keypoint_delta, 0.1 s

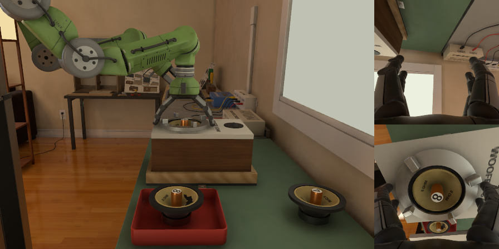R -6 230 888, 0 100 -1, 100 0 -6, 126, tips 19 -89 137, 18 90 137, -18 90 136, -18 -90 137. L -17 144 1140, 70 69 16, -22 0 98, 126, tips 19 74 147, 18 -74 147, -18 -74 147, -18 74 147. Base. Camera 395, 0 25 97, 100 -2 0

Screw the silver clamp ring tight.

R501500499508500442490501561t500500500i500500499m500500500r500500500 Lt500500500i500500500m500500500r500500500 B500500500
